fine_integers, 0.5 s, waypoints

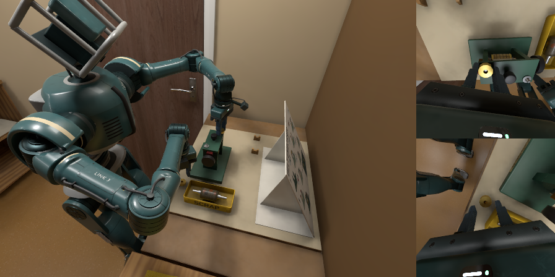R 325 -12 67, -1 0 -100, 83 56 -1, 42. L 451 175 168, 0 0 -100, -35 -94 0, 31. Base. Camera 512 -564 715, -12 77 -63, 99 17 2
32456,-1214,6721,-14669,-27708,89,4243,45090,17484,16821,30901,-5660,19,3072,0,0,0

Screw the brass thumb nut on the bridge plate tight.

32460,-1298,3174,-14663,-27711,94,2243,45086,17472,16824,28625,-12906,18,4182,-1,0,0
